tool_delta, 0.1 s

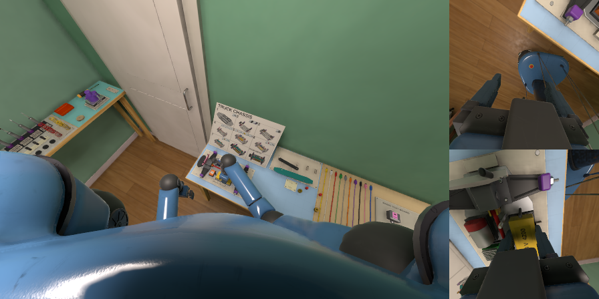R 10 868 296, -3 100 -3, -44 -4 -90, 44. L -224 823 185, 0 100 0, 99 0 -11, 94. Base. Camera 1727, 0 87 50, 100 0 0

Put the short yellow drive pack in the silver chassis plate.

R501499503502501500490 L500501500 B500500500
